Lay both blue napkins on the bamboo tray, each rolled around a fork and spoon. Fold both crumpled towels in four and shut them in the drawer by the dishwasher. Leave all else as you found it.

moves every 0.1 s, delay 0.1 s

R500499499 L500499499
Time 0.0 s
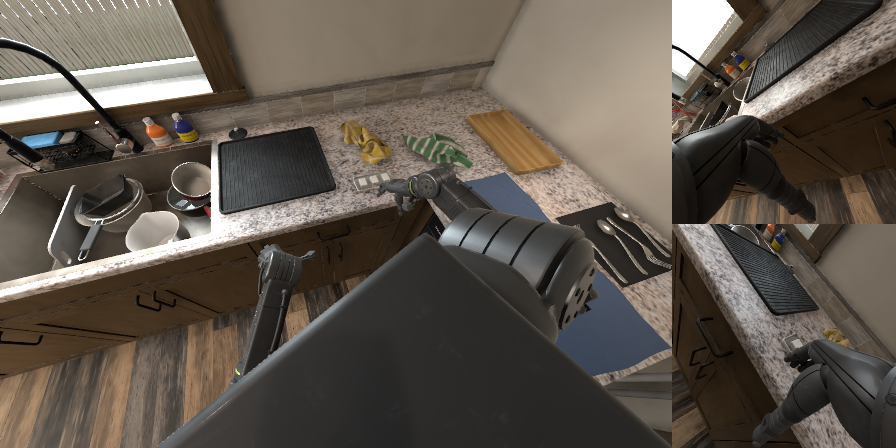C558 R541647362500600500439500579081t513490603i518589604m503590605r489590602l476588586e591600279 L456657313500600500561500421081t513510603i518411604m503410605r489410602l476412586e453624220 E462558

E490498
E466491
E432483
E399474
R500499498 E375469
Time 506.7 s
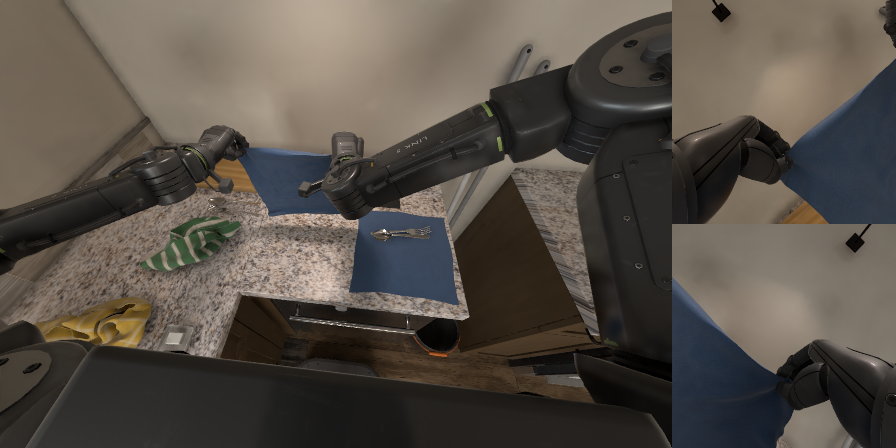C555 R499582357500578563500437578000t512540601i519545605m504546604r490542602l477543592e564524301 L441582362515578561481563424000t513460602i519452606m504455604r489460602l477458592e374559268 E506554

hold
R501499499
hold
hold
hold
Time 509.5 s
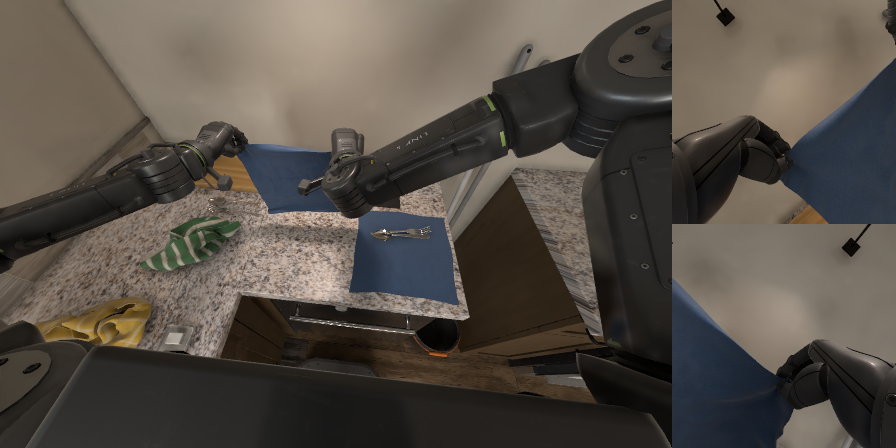C555 R499581357500577564499436577000t511541601i519545605m503547604r490541602l477543592e563522301 L441581363516577562481564426000t513460602i519452606m504455604r489460602l477458592e374559267 E506554

hold
hold
hold
Rl500499500
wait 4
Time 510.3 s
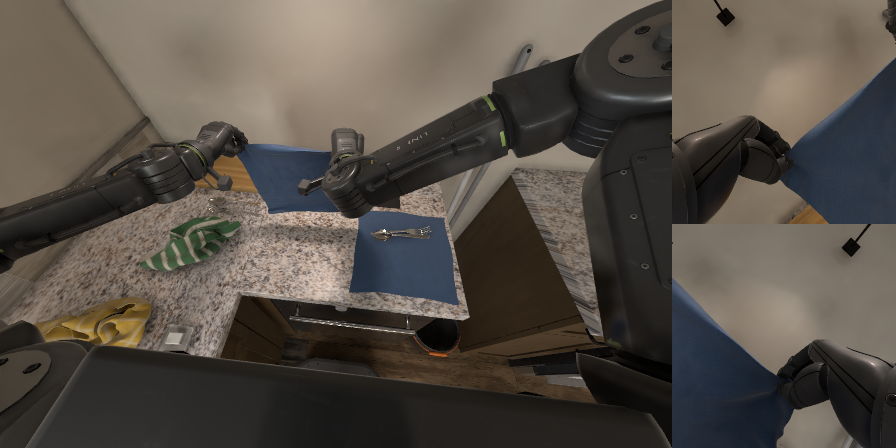C555 R499581357500577564499436577000t511541601i518545605m503547605r490541602l477542592e563522301 L441581363516577562481564426000t513460602i519452606m504455604r489460602l477458592e374559267 E506554

hold
hold
hold
hold
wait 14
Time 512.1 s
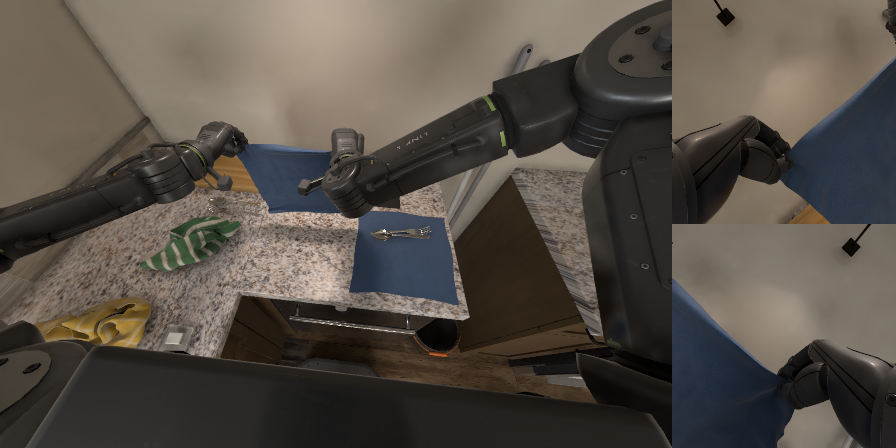C555 R499581357500577564499436577000t511541601i518545605m503547605r490541602l477542592e563522301 L441581363516577562481564426000t513460602i519452606m504455604r489460602l477458592e374559267 E506554

hold
hold
hold
hold
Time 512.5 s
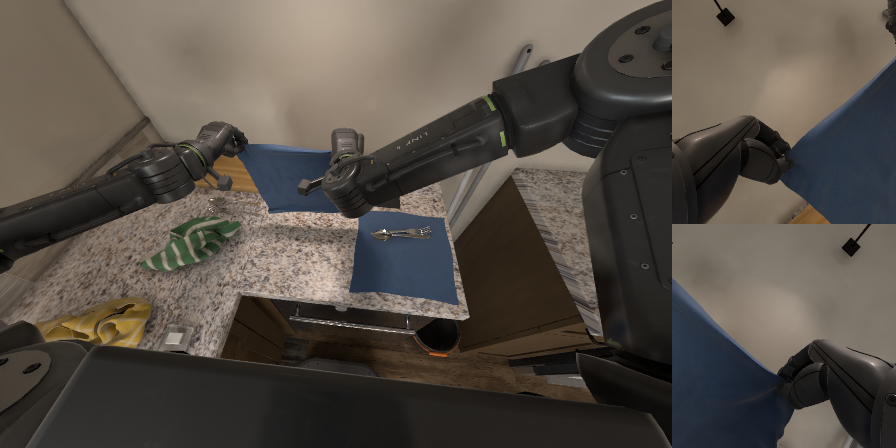C555 R499581357500577564499436577000t511541601i518545605m503547605r490541602l477542592e563522301 L441581363516577562481564426000t513460602i519452606m504455604r489460602l477458592e374559267 E506554

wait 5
B499500500
B493500500
B482500500
B469500500
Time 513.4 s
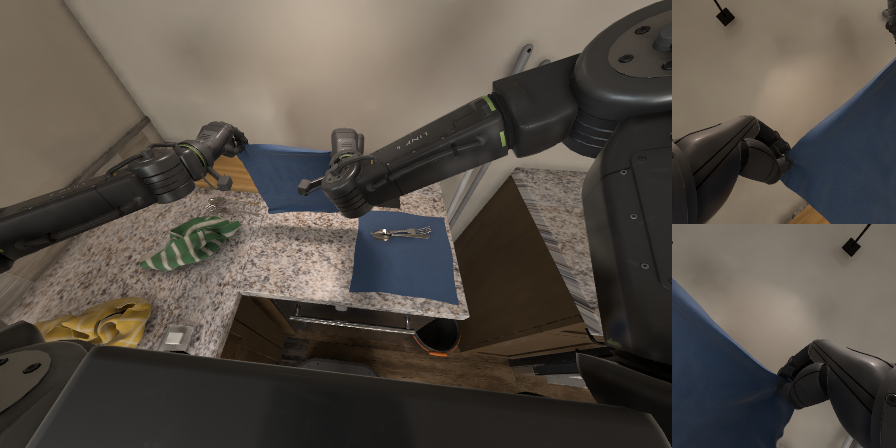C555 R499581357500577564499436577000t511541601i518545605m503547605r490541602l477542592e563522300 L441581362516577562481564425000t513460602i519452606m504455604r489460602l477458592e374559267 E506554

B457500500
B447500501
B440499501
B435499501
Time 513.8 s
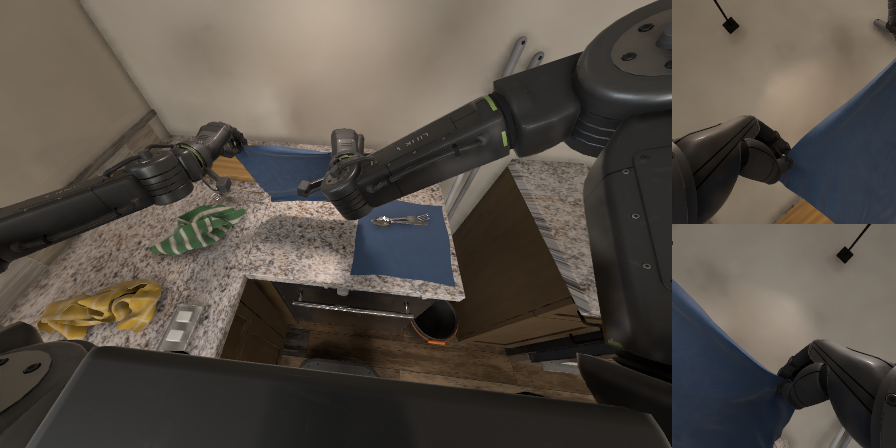C555 R499581356500577564499436577000t511541601i518545605m503547605r490541602l477542592e563522299 L441581361516577562481564426000t513460602i519452606m504455604r489460602l477458592e373559265 E506554

L502500501 B432500500
B431500500
B433500501
B437499501
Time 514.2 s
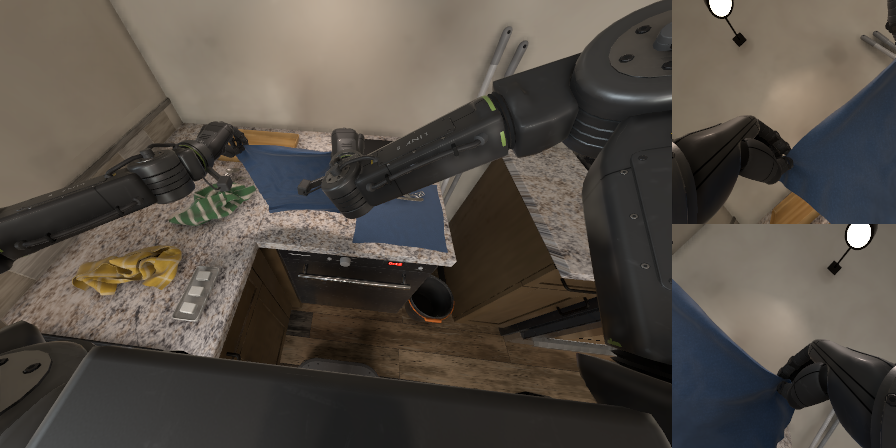C555 R499581357500577564499436577000t511541601i518545605m503547605r490541602l477542592e563522301 L441581363516577562481564426000t513460602i519452606m504455604r489460602l477458592e373559267 E506554

B444500501
B454500500
B465500500
B477499500
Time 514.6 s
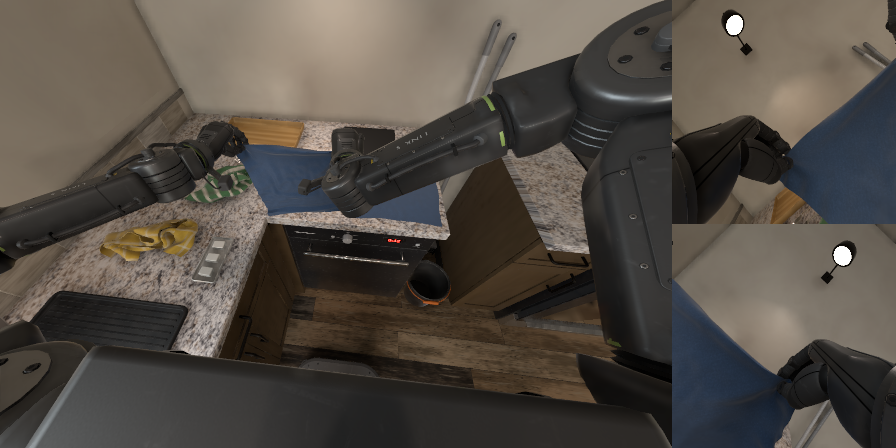C554 R499580358500577564499436577000t511541601i518545605m503547605r490541602l477542592e563522303 L441581364516577562481564426000t513460602i519452606m504455604r489460602l477458592e374560270 E506554

B489500500
hold
hold
hold
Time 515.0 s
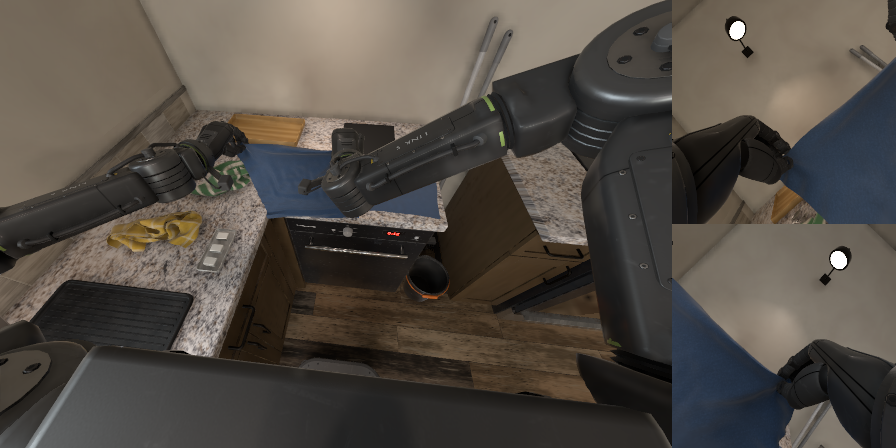C555 R499581358500577564499436577000t511541601i518545605m503547605r490541602l477542592e563522302 L441581363516577562481564426000t513460602i519452606m504455604r489460602l477458592e374560269 E506554

hold
hold
hold
hold
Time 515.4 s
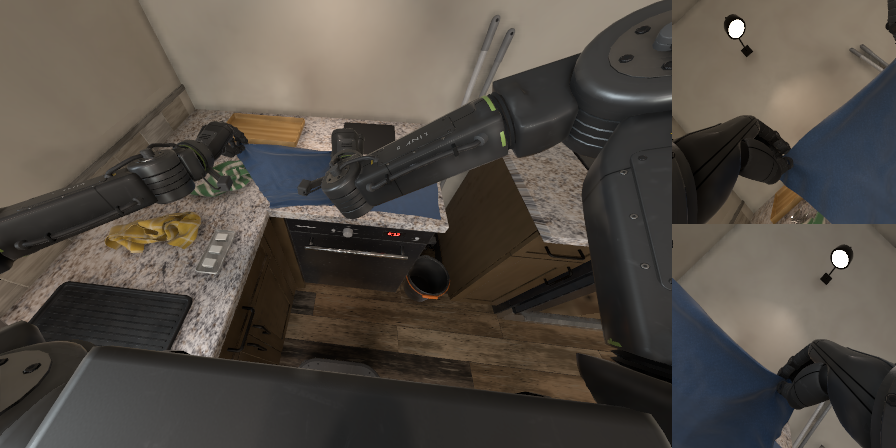C555 R499581357500577564499436577000t511541601i518545605m503547605r490541602l477542592e563522301 L441581363516577562481564426000t513460602i519452606m504455604r489460602l477458592e374559267 E506554

hold
hold
hold
hold
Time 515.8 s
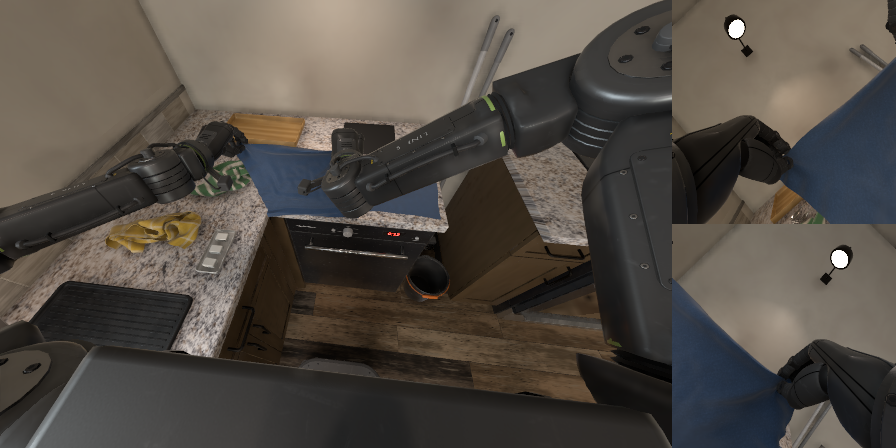C555 R499581357500577564499436577000t511541601i518545605m503547605r490541602l477542592e563522301 L441581363516577562481564426000t513460602i519452606m504455604r489460602l477458592e374559267 E506554

hold
hold
hold
hold
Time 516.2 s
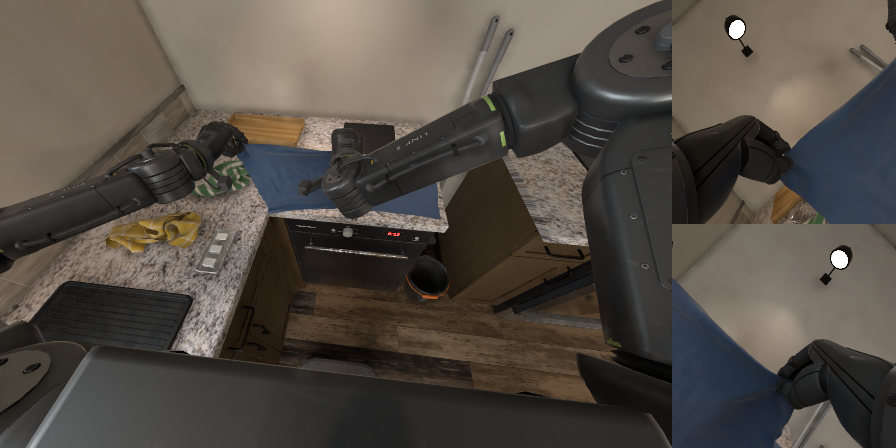C555 R499581357500577564499436577000t511541601i518545605m503547605r490541602l477542592e563522301 L441581363516577562481564426000t513460602i519452606m504455604r489460602l477458592e374559268 E506554

R501507499498500500500 L501507499499500501500
R501517499497500500500 L501517499497500501500
R502531500494500500500e496518507 L502531501494500501500
R502542501492501500500e495524509 L502541502492499502500
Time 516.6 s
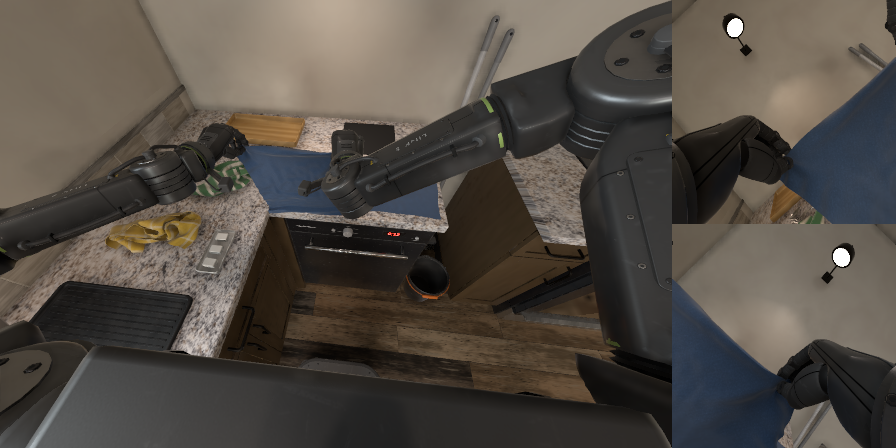C555 R499583357500578563499437578000t511541601i518545605m503547605r490541602l477542592e563523301 L441583363515578561481563425000t513460602i519452606m504455604r489460602l477458592e374560268 E506554

R502548503490501501500e494526509 L502548503490499502500
R502551503490501501500e494530509 L502550502490499503500
R502550502490501500500e495528507 L502550502490500503500
R502550501490500500500e497537507 L502550502490500503500
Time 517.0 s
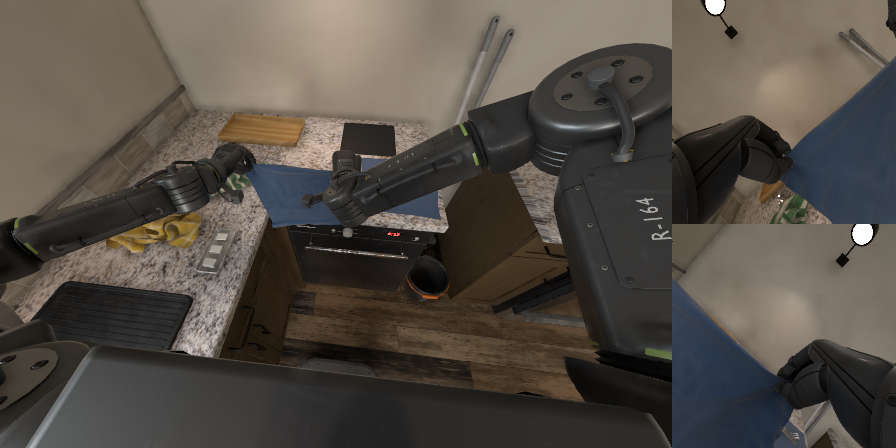C555 R499598358500584554501445584000t511541600i518545605m503547605r490541602l477542592e561532304 L442598364513584553480555419000t513460602i519452606m504455604r489460602l477458592e376564271 E506554

R502550501490500500500e505543505 L502550502490499502500
R503550502490501501500e509551504 L502551502490499502500
R503552502489501501500e507550501 L502551503490499503500
R503551502490501501500e506551498 L503550503490500503500
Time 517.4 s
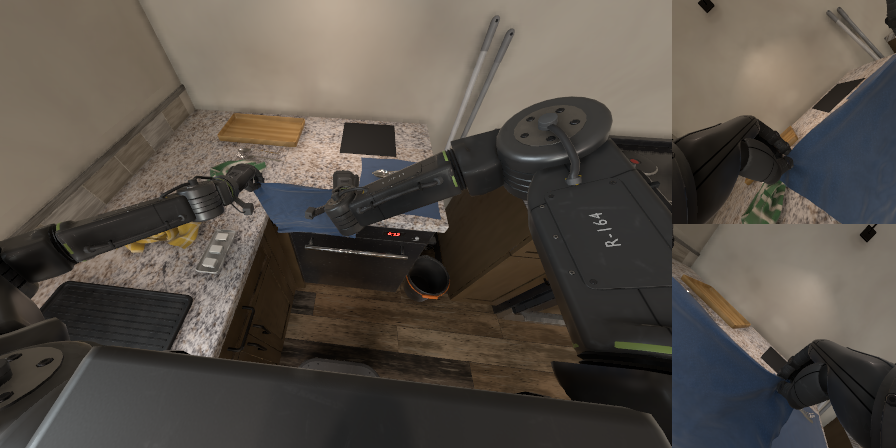C555 R499615359501590544501456590000t511541600i518545605m503547605r490541602l477542592e562545306 L442616365511590543480544413000t513460602i519452606m504455604r489460602l477458592e379570274 E506554

R502547502491500500500t506523486e501546497 L502546502491499503500
R502541501492500500500e502542495 L502541501492499502500
R502532500494500500500e501532495 L501532501494499502500
R502524500495500500500m501490495 L501523500495500501500
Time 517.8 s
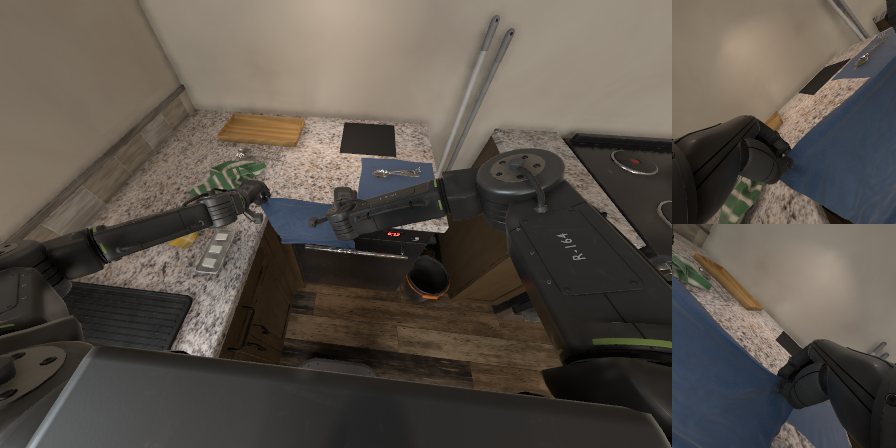C555 R500632360501594534502466594000t511542600i518546605m503547605r490541602l477542592e563560305 L442632365508594533479534408000t513460602i519452606m504455604r489460602l477458592e383576278 E506554

R502514500r500499500 L501513500
R501506499
Rm500489495 L501501499
hold
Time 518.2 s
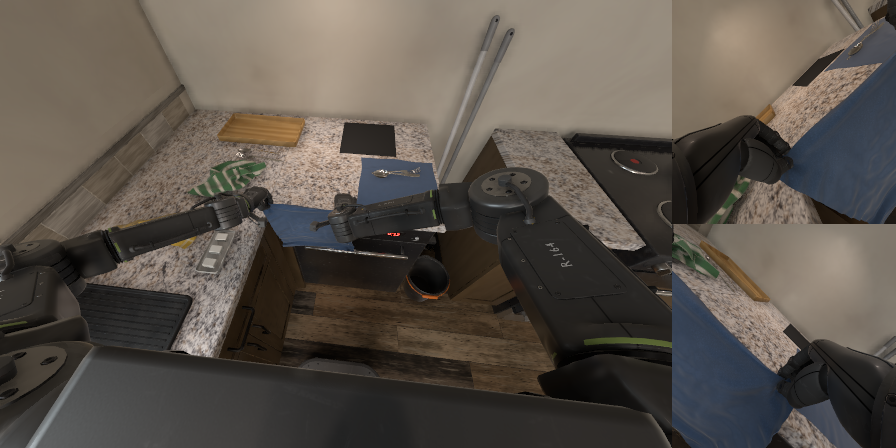C555 R500639360501596529502471596000t512542601i518546605m504547605r490540603l477542592e563566304 L442639366507595529479530407000t513460602i519451606m504455604r489460602l477458592e385578280 E506554

hold
hold
hold
hold
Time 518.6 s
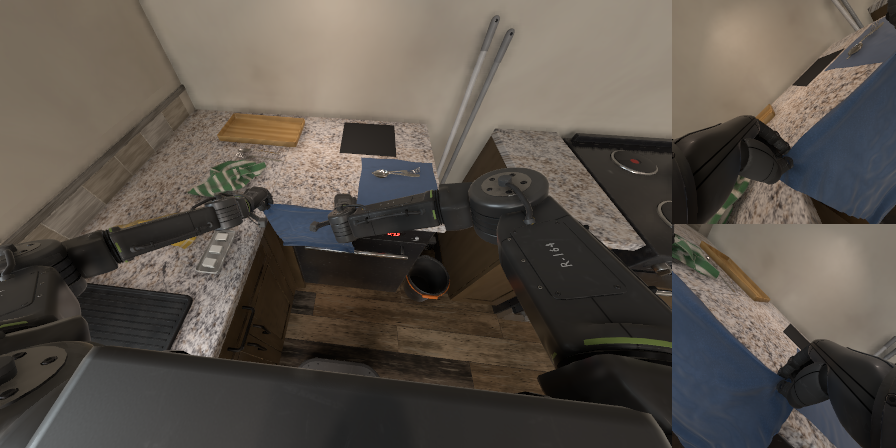C555 R500639360501596529502471596000t512542601i518546605m504547605r490540602l477542592e563566304 L442639366507596529479530407000t513460602i519451606m504455604r489460602l477458592e385578280 E506554

hold
hold
hold
hold
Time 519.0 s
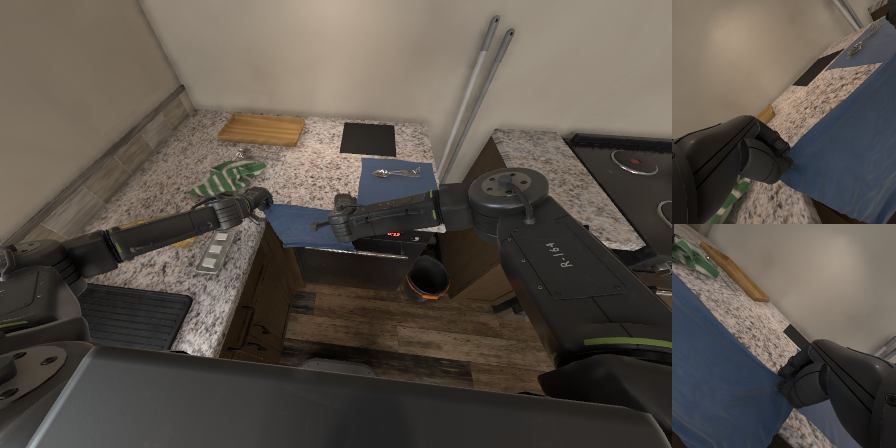C555 R500639360501596529502471596000t512542601i518546605m504547605r490540602l477542592e563566304 L442639366507595529479530407000t513460602i519451606m504455604r489460602l477458592e385578280 E506554

hold
hold
hold
hold
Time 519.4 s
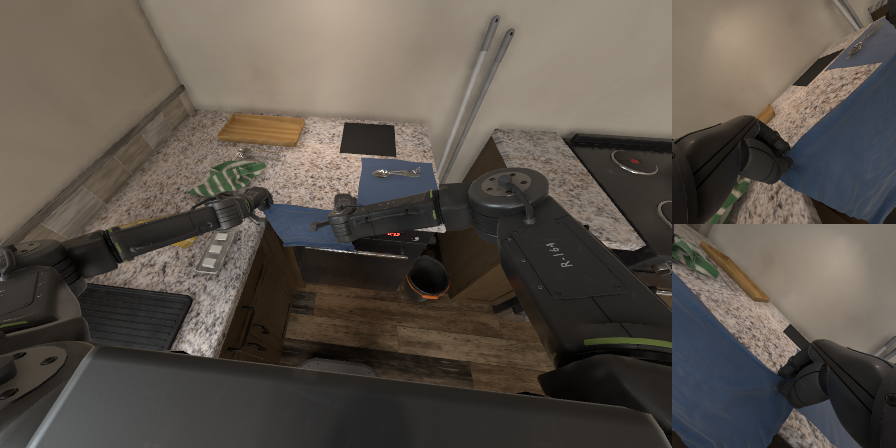C555 R500639360501596529502471596000t512542601i518546605m504547605r490540602l477542592e563566304 L442639366507595529479530407000t513460602i519451606m504455604r489460602l477458592e385578280 E506554

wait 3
B504500500
B512500500
B521500500
B529500500
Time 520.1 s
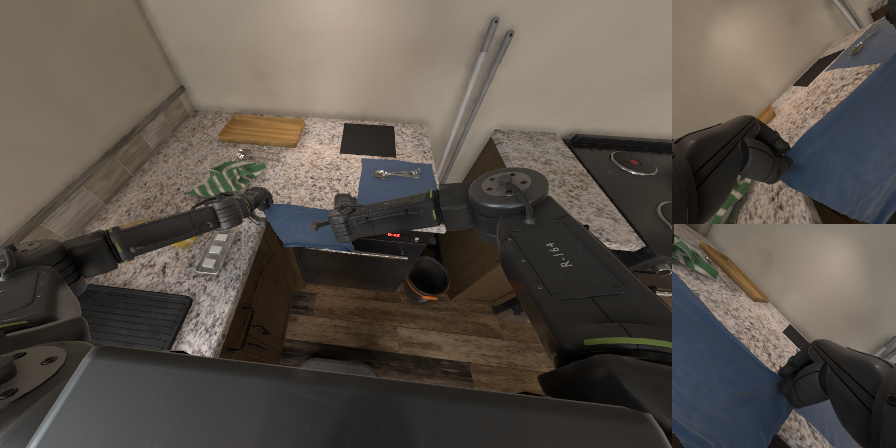C554 R500638361501595530502470595000t512542601i518546605m504547605r490540602l477542592e563566306 L442638367507595529479530407000t513460602i519451606m504455604r489460602l477458592e385578281 E506554

B536501499
B543501499
B548501499
B552500500
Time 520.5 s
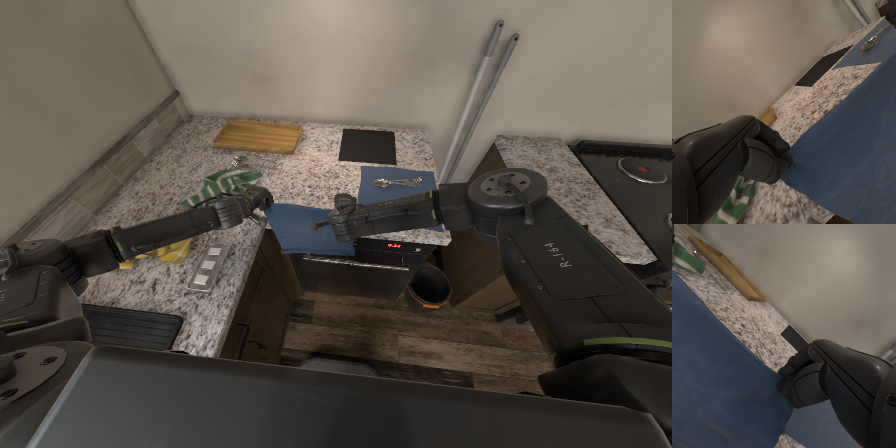C555 R500639360501596529502471596000t512542601i518546605m504547605r490540602l477542592e562566305 L442639367507596529479530407000t513460602i519451606m504455604r489460602l477458592e385578281 E506554

B555500500
B557501500
B556501499
B554501499
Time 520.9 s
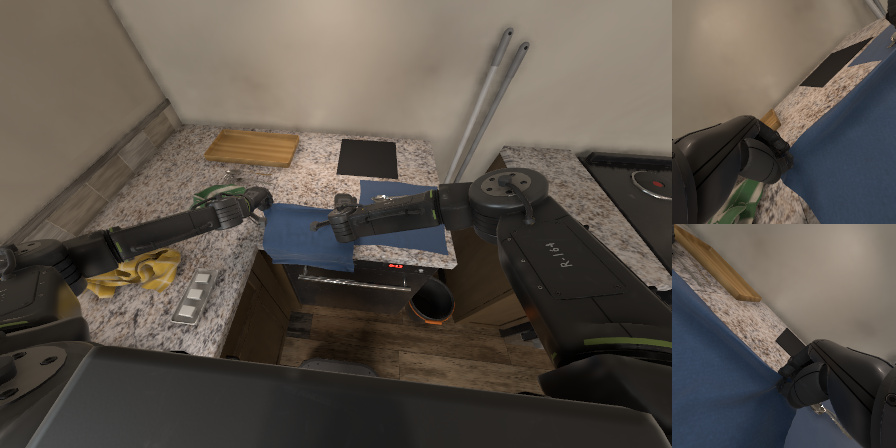C555 R500639360501596530502470596000t512542601i518546605m504547605r490540602l477542592e562566305 L442639366507595529479530407000t513460602i519451606m504455604r489460602l477458592e385578280 E506554

B552500499
B548500500
B542500500
B535501499
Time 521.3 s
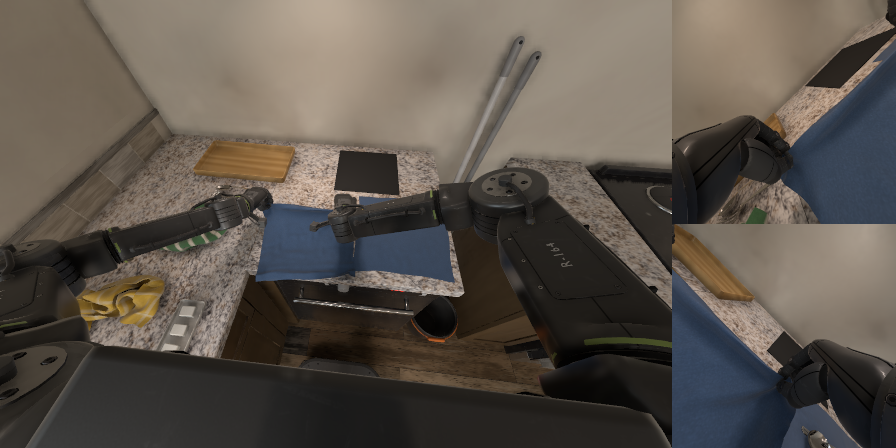C555 R500639359501596529502471596000t512542601i518546605m504547605r490540602l477542592e563566304 L442639366507596529479530407000t513460602i519451606m504455604r489460602l477458592e385578279 E506554

B528501499
B519500500
B510500500
hold
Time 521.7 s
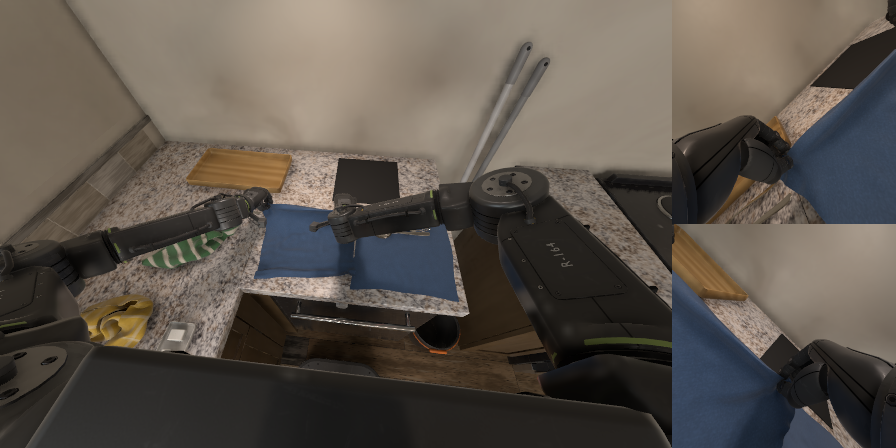C555 R500639359501596529502471596000t512542601i518546605m504547605r490540602l477542592e563566303 L442639365507596529479529407000t513460602i519451606m504455604r489460602l477458592e385577278 E506554

hold
hold
hold
hold
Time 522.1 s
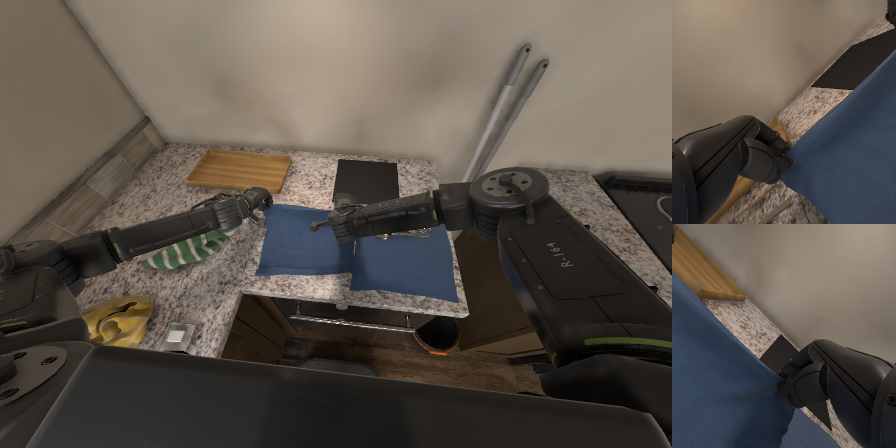C555 R500638360501595530502470595000t512542601i518546605m504547605r490540602l477542592e563566305 L442638366507595529479530407000t513460602i519451606m504455604r489460602l477458592e385578280 E506554

hold
hold
hold
R501501501499500500500 L501501501499500500500
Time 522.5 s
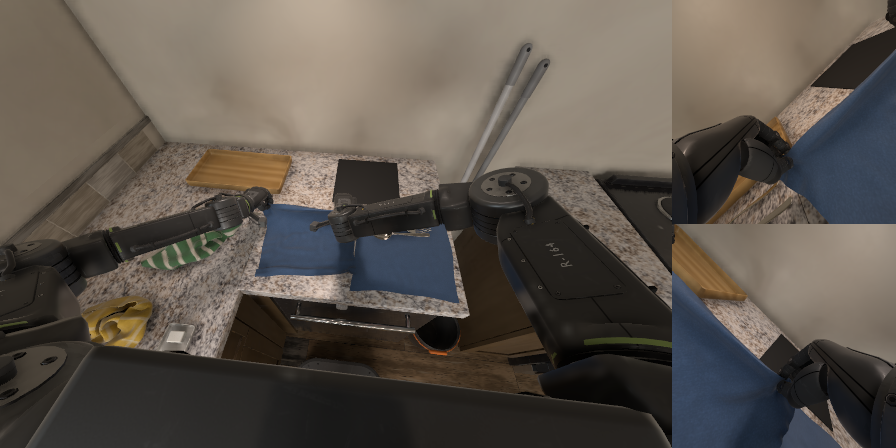C555 R500639360501596529502471596000t512542601i518546605m504547605r490540602l477542592e563566304 L442639366507596529479530407000t513460602i519451606m504455604r489460602l477458592e385578280 E506554

R502505505498501500500 L502505505498499501500
R502510510496502501500 L503509510496499501500
R503513514494502501500 L503513514494498502500
R503515516493502501500 L503515515493499502500
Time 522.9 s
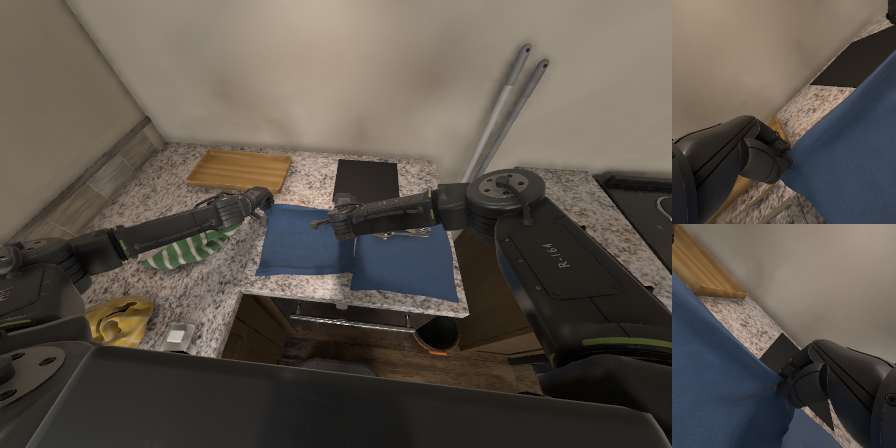C555 R500640362501596527502472596000t512542601i518546605m504547605r490540602l477542592e562567304 L442640368506596527479528406000t513460602i519451606m504455604r489460602l477458592e387578282 E506554

R503516516492502500500 L503516515493499502500
R503516515492501500500 L503516514492499502500
R503516514492501501500 L503516514492499502500
R502516512493500501500 L503515513492500502500
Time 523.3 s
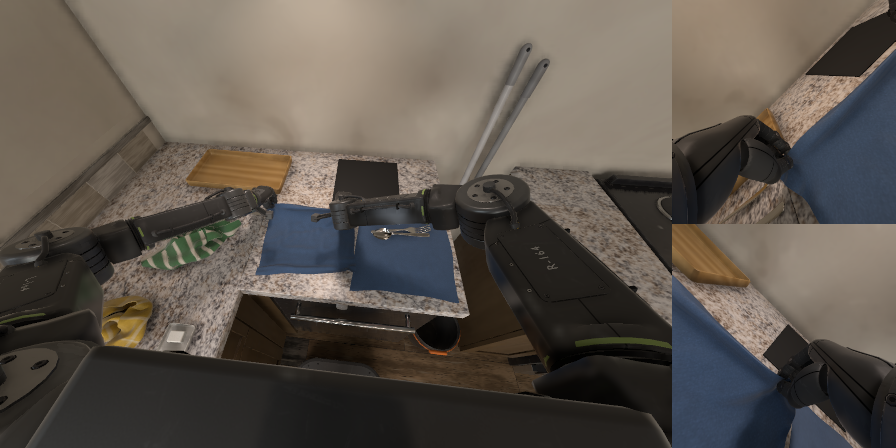C555 R501646367501598519505481598000t512542600i518546605m504547605r490540602l477542592e558570304 L443646373504598519480519404000t513460602i519451606m504455604r489460602l477458592e392579287 E506554

R502515511493500501500 L502514511493500502500
R502511509495500500500 L502510509495500502500
R502508505496500500500 L501508505496500501500
L501503503
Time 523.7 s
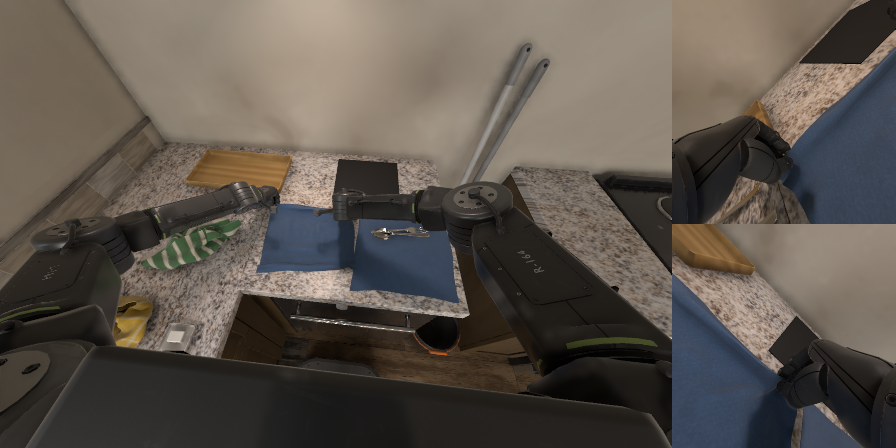C555 R501651371500600510505490599000t512542600i518546605m504548605r490540602l477542592e554573303 L443651376502599510480510403000t513460602i519451606m504455604r489460602l477458592e397580293 E506554

R501501500
hold
hold
hold
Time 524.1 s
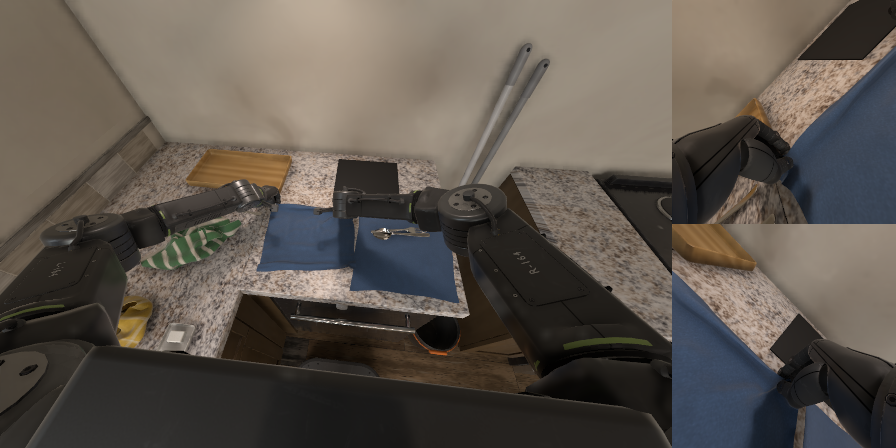C555 R501652372501600508505492600000t512542600i518546605m504548605r490540602l477542592e552574303 L443652378502600508480508402000t513460602i519451606m504455604r489460602l477458592e399580294 E506554

hold
R501500499 L501500499
L501501499
L501502498
R501500498
R501501498 L501501499
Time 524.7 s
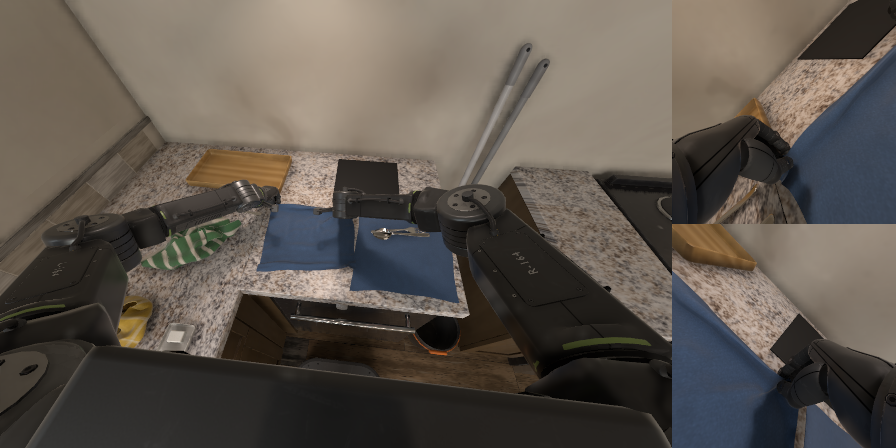C555 R501653372501600508505492600000t512542600i518546605m504548605r490540602l477542592e552574303 L443653378502600508480508402000t513460602i519451606m504455604r489460602l477458592e399580294 E506554

L501501499
hold
hold
hold
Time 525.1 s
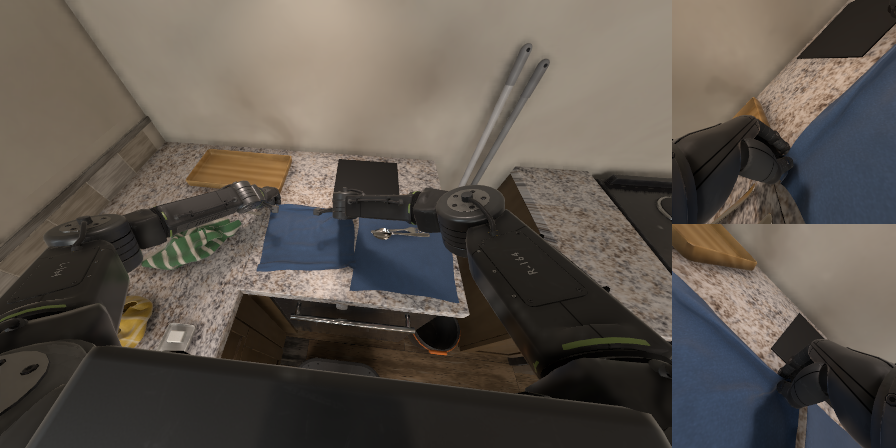C555 R501653372501600508505492600000t512542600i518546605m504548605r490540602l477542592e552574303 L443654378502600508480508402000t513460602i519451606m504455604r489460602l477458592e399581294 E506554

R502499499m500489495
R502499500499500500500t504516491i498485493m500492496r500502500l500502500 L501500499499500501500
R502499501498500500500t502500500i499496498m500497499r500507500l499506500 L501501499
R501500501t501489504i498503500m500501500r500508500l500508500 L501502499t503482490i498517493m500506497r500498500l500498500
R501501501498500501500t501487504m500501500r500507500 L501502499499500501500t501497499i498508497m500501500r500495500l500496500
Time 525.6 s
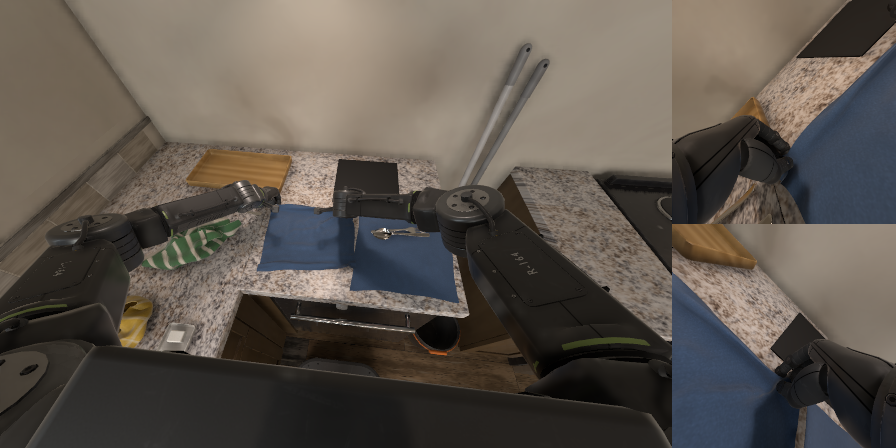C555 R501653372501600507505493600000t511541601i521545605m503548605r490544602l476545592e552574303 L443654378502600507480507402000t513460602i519451606m504455604r489459602l477458592e400580295 E506554

R501501502498500501500t502484504i498506500m500504500r500506500l500506500 L501502499498500501500t499508503i498501500m500497501r500493500l500493500
R501501502498500501500t501491501i499504500m500503500r500503500l500503500 Lt498510503i498500499m500496501r500493500
R501501502498500500500t500494500i500504500m500504500r500505500l500505500 Lt499511503i498500499m500495501l500495500
R500501502498500500500t500496500r500503500 Lm500497500r500497500l500496500
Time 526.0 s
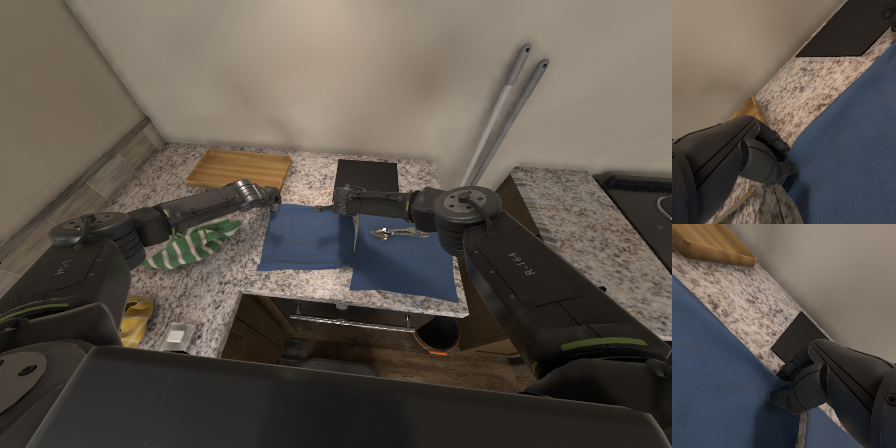C555 R501653373500600505505495600011t513528604i517551605m503551605r490551602l476552592e551574303 L444654378501600506480506402001t513466604i518452605m503453605r489452602l477452592e400580296 E506554

R500501501498500500500t500494500i500503500m500504500r500504500l500504500 Lt500508501i499499500
R500501501498500500500t500494501i500503500r500503500l500503500 Lt500509501i500498500m500498500r500499500
R501501501498500500500t500492501i500504500m500504500r500504500l500504500 L500502498499500500500t500510501r500499500
R501501502t500492501m500503500 Lt500510502r500499500l500499500
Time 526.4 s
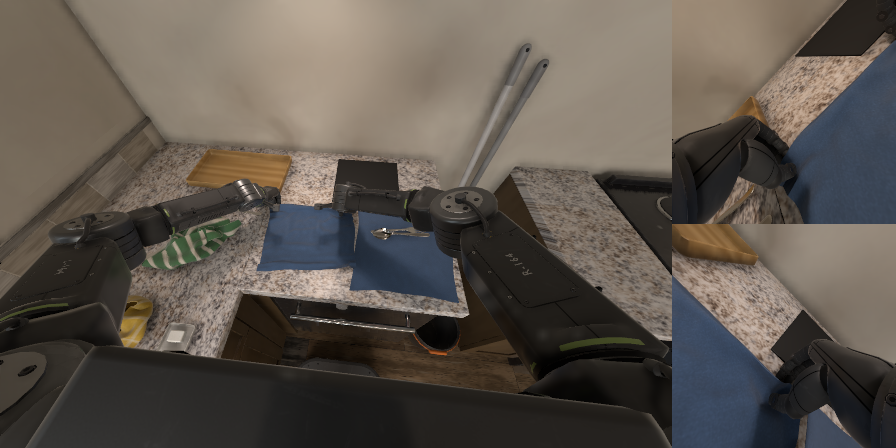C555 R501654374500600502505498600018t512524604i518555605m503555605r490555602l476557592e549575303 L444654378501600506480506402006t513468603i517451605m503450605r489450602l477448592e400580296 E506554

R501501502499500500500t500491500i500503500m500503500r500503500l500503500 Lt500510502r500499500
R501501501499500500500t500492500i500503500m500503500r500503500l500503500 Lt500510502i501499500m500499500r500498500l500498500
R501501501t500492500i500503500m500503500r500503500l500503500 L500502499499500501500
R501501501t500492500i500504500m500504500r500504500l500504500 Lt500510502i500498500m500498500l500498500
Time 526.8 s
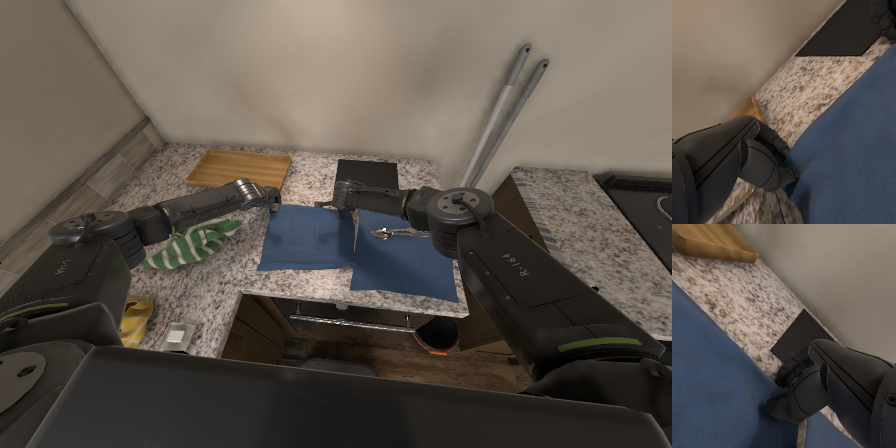C555 R501654375500600500505500600029t512517604i518558605m503559605r490559602l476560592e548575303 L444654378501600505480505402011t513472604i518449605m503449605r489449602l477447592e400580296 E506554

R501501501 Lr500499500
R501501501500500500500t501493500i500505500m500504500r500504500l500504500 L500502498499500500500t500509501i500498500r500499500
R501501501 L500502498m500499500r500499500
R501501502499500500500t501495500i500506500m500504500r500504500l500504500 L500502498499500500500t500508501m500499500r500498500l500499500
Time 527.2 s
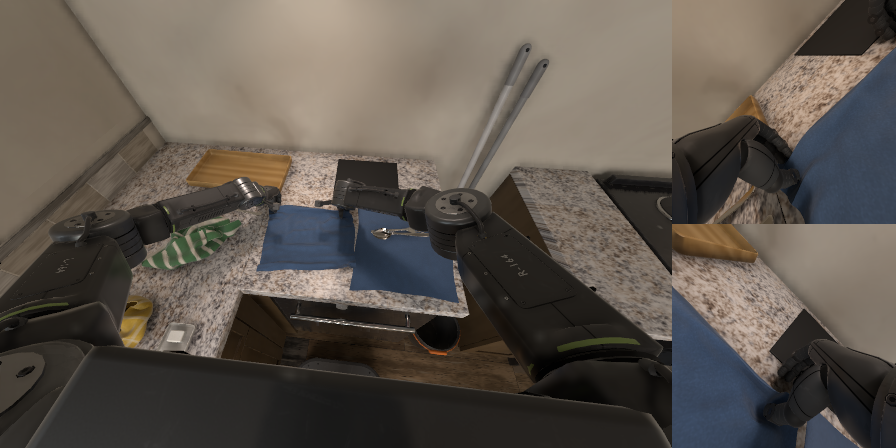C555 R501654376500600500505500600039t513511604i518562605m503563605r490563602l476565592e547575303 L443654378501600504480504402016t513476605i518448605m503448605r489447602l476445592e401580296 E506554

Ri500506500m500504500 L501502499499500501500r500499500
R501501502t500497500i500508500m500506500r500504500l501504500 Li500499500m500498500r500498500l500498500
Rt500499501 Lm500499500r500499500
R501502501t500502501m500504501 L500502498499500500500t499503500
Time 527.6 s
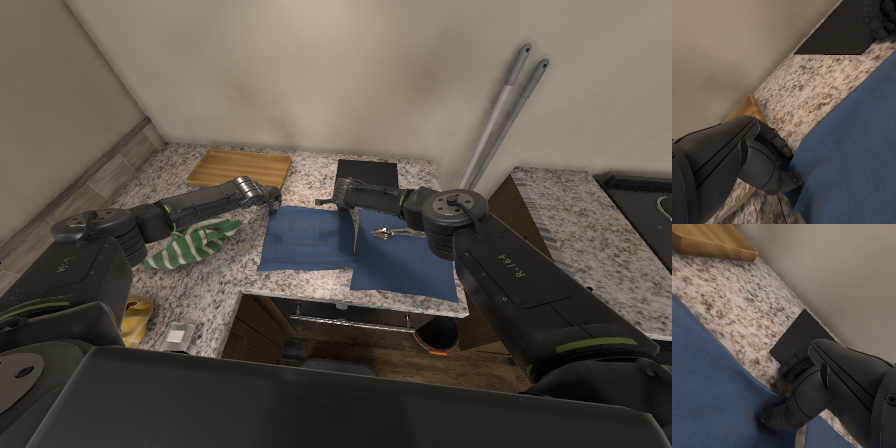C555 R501654377500600499505501600048t513507604i518567605m503567605r490567602l477569592e546576303 L444653378500600502480502402021t513480605i518447605m503446605r489445602l476444592e401579297 E506554

Rt500504501i500504501m500503501 Lt499502500
Rt500505500 Lt500501500
Rt500506500i500502501 L501502499t500499500i500499500r500502500l501502500
Lt501491498i500502499m500502499r500506500l501506500
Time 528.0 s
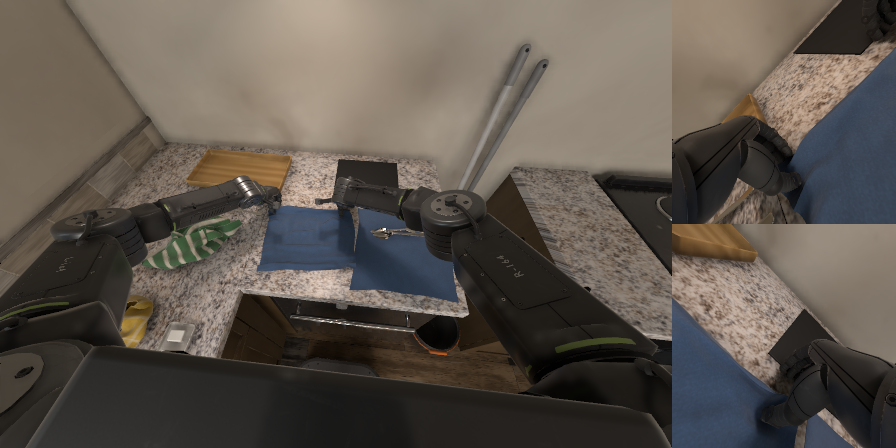C555 R501654377500600499505501600047t513509605i518569606m503568605r490568602l477570592e545576303 L443654378500600502480502402021t512479605i518446605m503446605r489445602l476443592e401579297 E506554

Rt499504500i500501500 Lt501485496i500506499m500503499
Lt502482495i499508498m500504499
Rm500502501 Ll500501500
R501502499 Lt500496499i500502499m500502500r500501500l500501500
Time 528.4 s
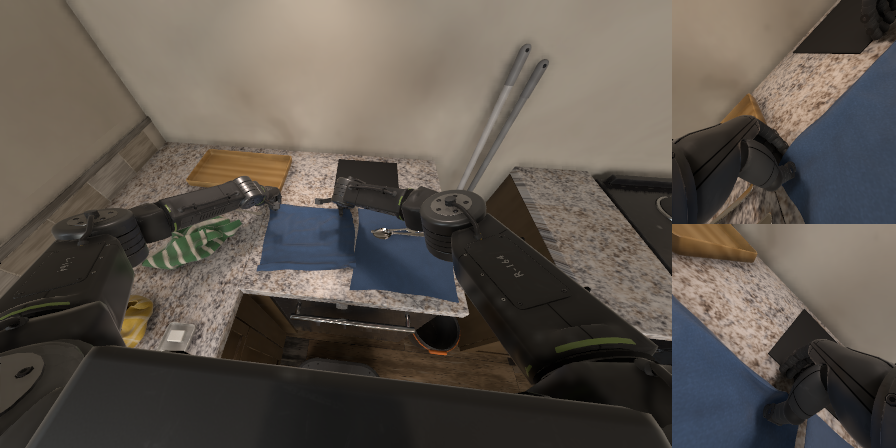C555 R501654377500600499505501600044t512512605i517569606m503568605r490568602l477570592e545576303 L444654378500600502480502402001t514465601i517452603m503449604r489451602l477449592e402580297 E506554

Ri500501500m500502501 Lt500502501i500500501r500502500l500502500
Ri500501499 Lt500504502i500499501m500500501
Ri500500499 Lt499505502i500499501r500502500l500502500
Rt501501499 Lr500502500l500502500
Ri500499500 Lt499503502
Lt500503501
R501494498t500499500 L500493499t500504501i500498501m500498501r500498500l500498500
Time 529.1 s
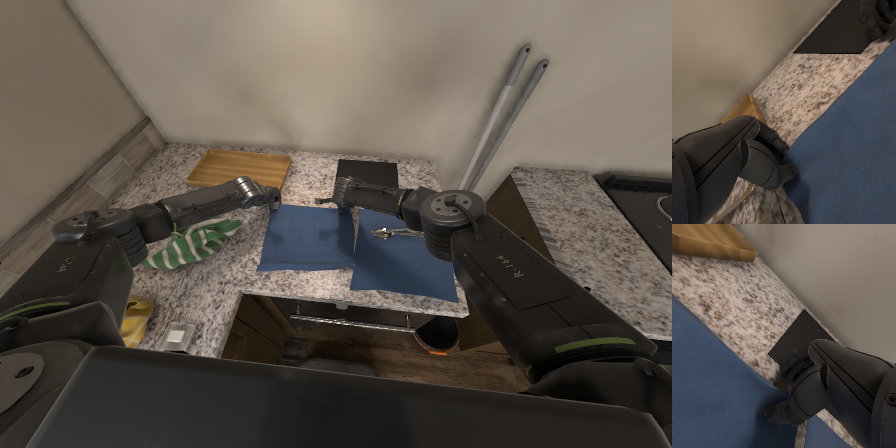C555 R501654377500600499505501600042t513513604i517569605m503567605r490568602l477570592e545576303 L444654378500600502480502402005t513468603i517451604m503451604r489454602l477452592e401580297 E506554

R501485498m500503500e510497501 L500485499t500505501i500497501m500498501r500495500l500495500
R501473499t500498501 L500475499t500508501i500493501m500493501r500493499l500492500
R503464498m500501500r500499500l500499500 L500469498m500494500r500492500
R506462493502500500500m500498500 L494469497501499500500t500505500r500493500l500493500
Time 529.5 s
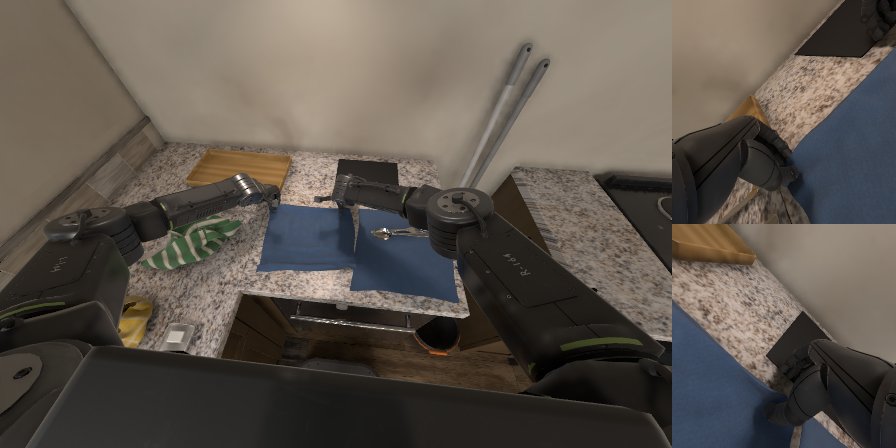C555 R501650377500600499505501600044t513512604i517568605m503569605r490568602l477570592e548575303 L443650378500600502480502402013t513473604i517448605m503448605r489450602l477448592e400578296 E506554

R511464487503499500500t500501500i500498500r500498500l500499500 L486474495502499500500
R518469479505498500500t500504499m500499499l500499500 L472479494503498500500
R525473472506498500500t501512498i500494500m500498499r500498500l500498500e549479497 L461483493505498499500
R530479467508497500500t500502500i500499500m500499500e553483492 L453487492505497499500
